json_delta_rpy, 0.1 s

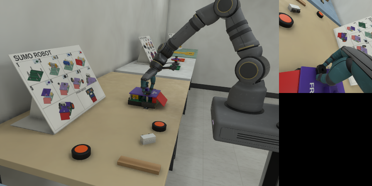R 476 -19 79, 0 0 -100, 60 80 0, 11, tips 12 22 105, 13 54 105, 5 37 56. Base. Camera 263 868 378, 26 -91 -32, -96 -29 5

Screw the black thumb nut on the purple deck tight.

{"arm": {"position": {"x": 0.2, "y": -0.4, "z": 0.0}, "rotation": {"roll": 0.0, "pitch": -0.2, "yaw": -11.0}, "grip": 0.00, "middle": {"middle_x": 0.1, "middle_y": 0.0, "middle_z": -1.4}}}
